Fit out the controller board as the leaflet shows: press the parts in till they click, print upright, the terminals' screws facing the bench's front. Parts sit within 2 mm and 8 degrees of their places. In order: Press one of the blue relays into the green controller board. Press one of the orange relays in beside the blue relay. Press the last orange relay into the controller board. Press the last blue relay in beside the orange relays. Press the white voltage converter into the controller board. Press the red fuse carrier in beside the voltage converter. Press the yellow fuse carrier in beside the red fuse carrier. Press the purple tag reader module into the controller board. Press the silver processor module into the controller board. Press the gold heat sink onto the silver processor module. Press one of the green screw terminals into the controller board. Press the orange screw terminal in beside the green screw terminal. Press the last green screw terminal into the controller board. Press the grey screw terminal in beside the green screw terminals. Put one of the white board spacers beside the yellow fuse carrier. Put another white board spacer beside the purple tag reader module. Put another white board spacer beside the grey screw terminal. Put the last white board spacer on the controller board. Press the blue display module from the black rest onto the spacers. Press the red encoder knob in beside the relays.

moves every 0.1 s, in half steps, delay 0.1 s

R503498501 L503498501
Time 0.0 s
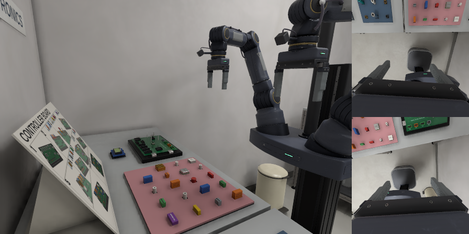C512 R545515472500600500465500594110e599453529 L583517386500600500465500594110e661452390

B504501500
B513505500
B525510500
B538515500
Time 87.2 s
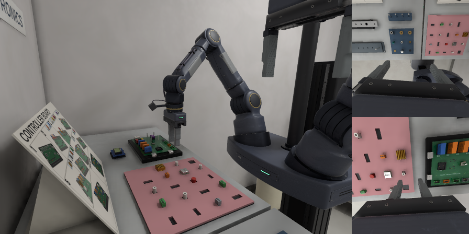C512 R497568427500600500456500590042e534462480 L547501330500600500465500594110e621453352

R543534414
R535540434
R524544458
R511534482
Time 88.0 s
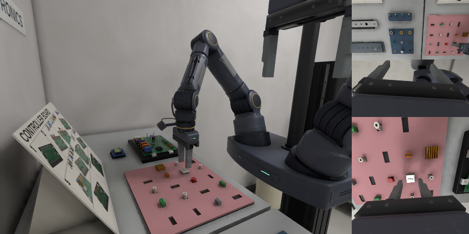C512 R506580409500600500456500590042e528468463 L547501330500600500465500594110e621453352

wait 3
R501500502
hold
R501500504
hold
hold
R503512501
R503524501
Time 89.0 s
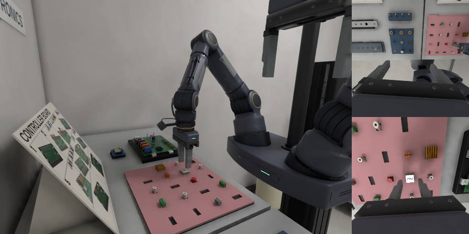C512 R506580410500600500456500590042e528468463 L547501330500600500465500594110e621453352

R503530501
R501526502
R501518502
R501510502
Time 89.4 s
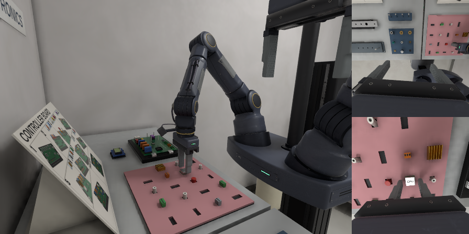C512 R506585410500600500456500590042e526470460 L547501330500600500465500594110e621453352

hold
hold
R503498501500500500460
R503498501500500500460
R500498500500500500460
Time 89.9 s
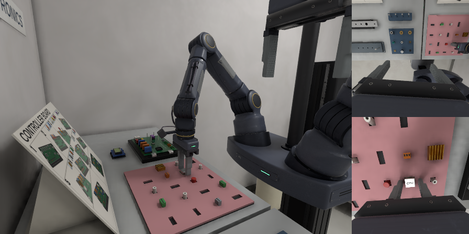C512 R506587410500600500456500590042e525471460 L547501330500600500465500594110e621453352

hold
R501500502500500500474
hold
hold
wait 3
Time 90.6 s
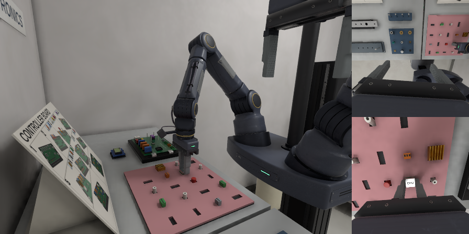C512 R506587410500600500456500590025e525471460 L547501330500600500465500594110e621453352

hold
R503484501
R501468504
R492454515
R482450529
R469454552
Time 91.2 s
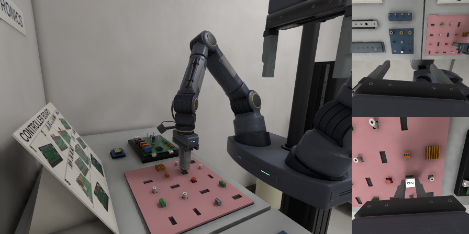C512 R505581411500600500456500590025e527468463 L547501330500600500465500594110e621453352

R456460571
R448474585
R445484588
R445492590
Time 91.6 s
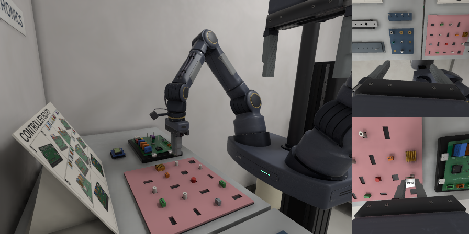C512 R497573424500600500456500590025e530465474 L547501330500600500465500594110e621453352

R445496590
R445498588e494510546
R446500585
R458508571
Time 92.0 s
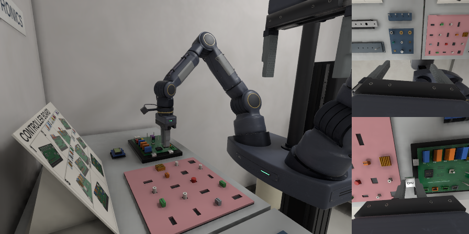C512 R485572442500600500456500590025e530466484 L547501330500600500465500594110e621453352

R471518547
R485522526
R497520509
R503512501
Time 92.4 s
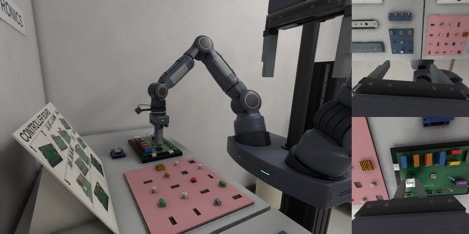C512 R479575452500600500456500590025e528468489 L547501330500600500465500594110e621453352

hold
hold
hold
R503504501
R503510501
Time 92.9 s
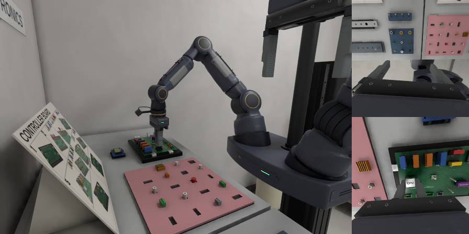C512 R478577453500600500456500590025e527469488 L547501330500600500465500594110e621453352

R503512501
R502508499
R502506499
R502508499
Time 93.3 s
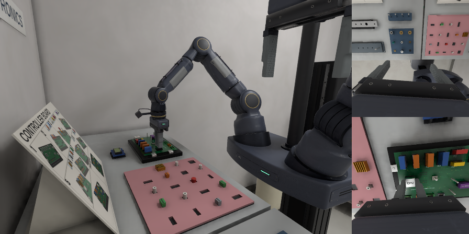C512 R479579453500600500456500590025e526469488 L546501330500600500465500594110e621453352

R502512499
R502514499
R500510500
hold
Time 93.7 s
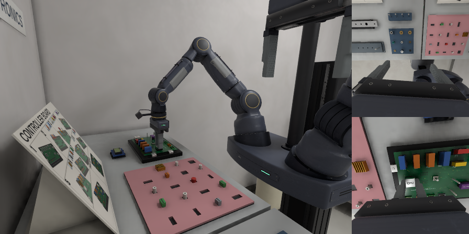C512 R479580453500600500456500590025e526470488 L547501330500600500465500594110e621453352

hold
R501504502
R501500502500500500514
R501500502500500500507
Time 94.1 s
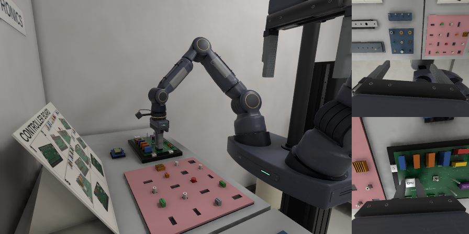C512 R479580453500600500456500590025e526470488 L547502330500600500465500594110e621453352

hold
hold
hold
hold
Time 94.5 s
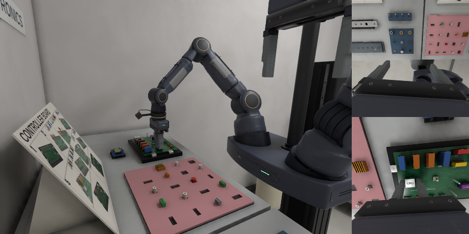C512 R479581453500600500456500590032e526470488 L546501330500600500465500594110e621453352

hold
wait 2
R503484501
R503468497500500500514
R504456482
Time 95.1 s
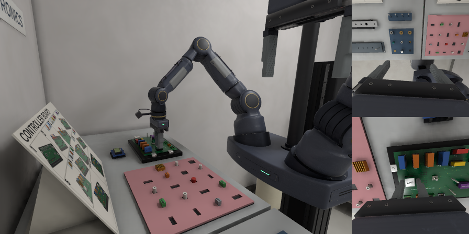C512 R479579453500600500456500590032e526470488 L546501330500600500465500594110e621453352

R507456464
R509468438
R510480417
R514494403
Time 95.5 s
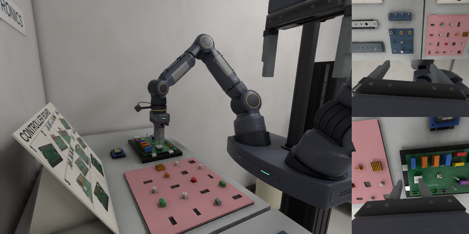C512 R480571444500600500456500590046e529467486 L547501330500600500465500594110e621453352

R514502403
R513512405
R512520414
R510530436
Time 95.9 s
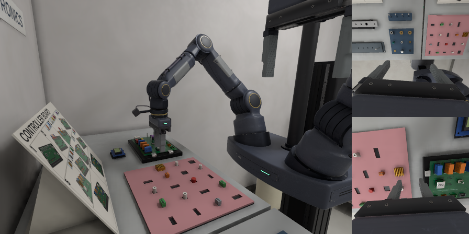C512 R482572424500600500456500590046e525469475 L547501330500600500465500594110e621453352

R508534461
R503530482
R501520496
R501510502
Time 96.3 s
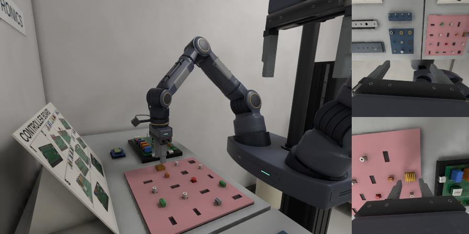C512 R483578416500600500456500590046e521473467 L547501330500600500465500594110e621453352

hold
hold
hold
R503512501
R502526499
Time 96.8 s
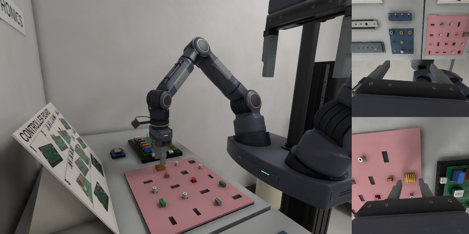C512 R483580416500600500456500590046e521474467 L547501330500600500465500594110e621453352

R503532501
R501528502
R501518502
R503510501
